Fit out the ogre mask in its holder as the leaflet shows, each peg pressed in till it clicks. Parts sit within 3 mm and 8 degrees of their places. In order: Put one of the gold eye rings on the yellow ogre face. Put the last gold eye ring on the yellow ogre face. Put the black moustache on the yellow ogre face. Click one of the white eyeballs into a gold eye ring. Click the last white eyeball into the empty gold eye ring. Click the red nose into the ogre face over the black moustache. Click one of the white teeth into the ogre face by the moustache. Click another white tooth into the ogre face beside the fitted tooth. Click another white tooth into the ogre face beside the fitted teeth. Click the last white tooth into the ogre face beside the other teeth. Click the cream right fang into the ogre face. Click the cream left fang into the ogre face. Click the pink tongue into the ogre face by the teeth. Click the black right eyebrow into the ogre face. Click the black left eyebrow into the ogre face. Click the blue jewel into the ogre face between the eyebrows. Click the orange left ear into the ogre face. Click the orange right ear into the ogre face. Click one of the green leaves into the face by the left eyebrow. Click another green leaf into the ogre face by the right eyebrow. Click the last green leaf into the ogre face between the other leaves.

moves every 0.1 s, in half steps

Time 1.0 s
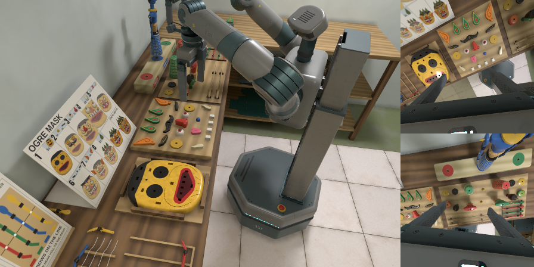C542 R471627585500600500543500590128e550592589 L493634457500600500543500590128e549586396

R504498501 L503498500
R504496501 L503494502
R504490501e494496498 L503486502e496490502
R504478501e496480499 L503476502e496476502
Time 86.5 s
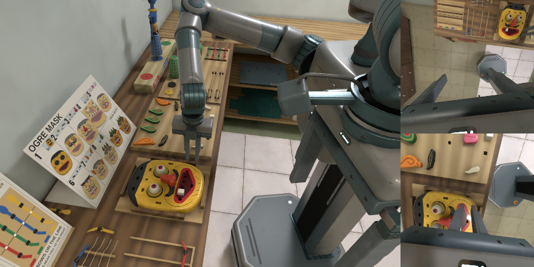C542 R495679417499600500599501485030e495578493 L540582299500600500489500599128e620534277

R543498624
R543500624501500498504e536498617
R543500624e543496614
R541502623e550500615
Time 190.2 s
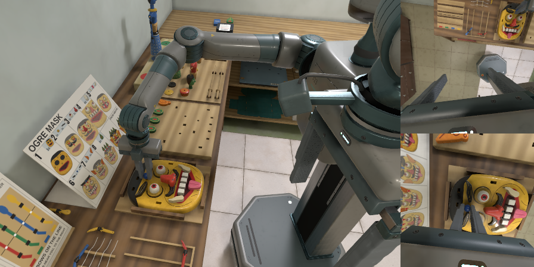C542 R453689399500600500599500485019e490598473 L540582299500600500489500599128e620534277

R502510501
R502510501
hold
hold
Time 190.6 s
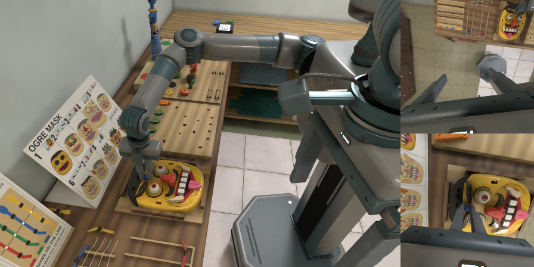C542 R453690399500600500599500485019e490599473 L540582299500600500489500599128e620534277

hold
R500504503
R500508503
R502508501
R503504502500500500510
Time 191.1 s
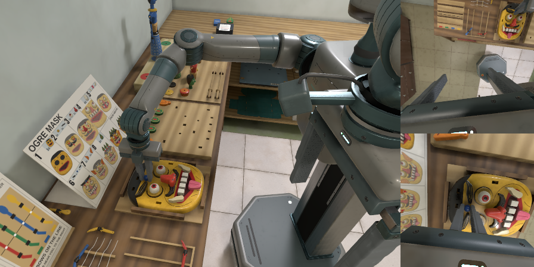C542 R453692399500600500599500485019e490600473 L540582299500600500489500599128e620534277

R503502502500500500506
hold
hold
hold
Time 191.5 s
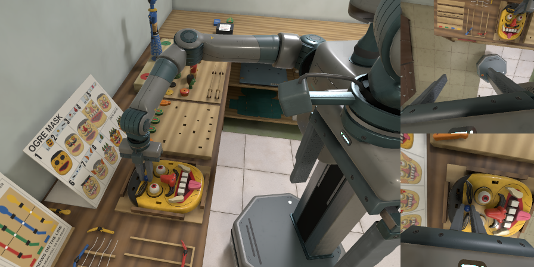C542 R453692399500600500599500485024e490600472 L540582299500600500489500599128e620534277

hold
R502496501
R502484501
R502472501
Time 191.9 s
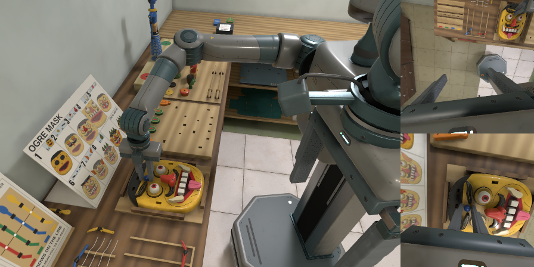C542 R453691399500600500599500485025e490600472 L540582299500600500489500599128e620534277

R502470501
R502478501
R503488502
hold
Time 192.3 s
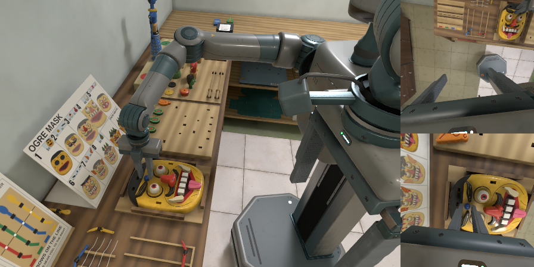C542 R453688399500600500599500485025e490598473 L540582299500600500489500599128e620534277

R502498504
hold
R502498501500500500482
R502498501
hold
